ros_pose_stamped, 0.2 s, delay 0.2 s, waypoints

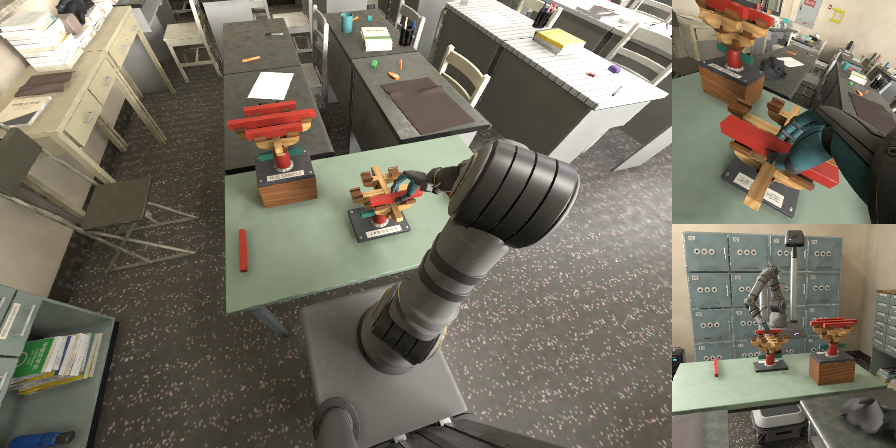R 397 -147 220, 1 46 -89, 100 -2 0, 16, tips 13 25 104, 18 53 105, 4 54 105. Base. Head -15 57. Camera 7 140 762, 53 -14 -84, -26 -97 0
pose: {position: {x: 0.3972, y: -0.1469, z: 0.2201}, orientation: {x: -0.696, y: -0.678, z: -0.168, w: 0.166}}
gripper: {position: 0.0156}
thumb: {thumb_x: 0.0133, thumb_y: 0.0251, thumb_z: 0.1043}
index: {index_x: 0.0183, index_y: 0.0530, index_z: 0.1050}
middle: {middle_x: 0.0044, middle_y: 0.0535, middle_z: 0.1050}
base: {forward: 0.0000, left: 0.0000, turn_left: 0.000}
head: {pan: -0.263, tilt: 0.994}

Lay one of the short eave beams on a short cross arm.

pose: {position: {x: 0.3972, y: -0.1469, z: 0.2061}, orientation: {x: -0.696, y: -0.676, z: -0.169, w: 0.172}}
gripper: {position: 0.0006}
thumb: {thumb_x: 0.0136, thumb_y: 0.0356, thumb_z: 0.1012}
index: {index_x: 0.0178, index_y: 0.0477, index_z: 0.1041}
middle: {middle_x: 0.0036, middle_y: 0.0485, middle_z: 0.1041}
base: {forward: 0.0001, left: -0.0002, turn_left: 0.000}
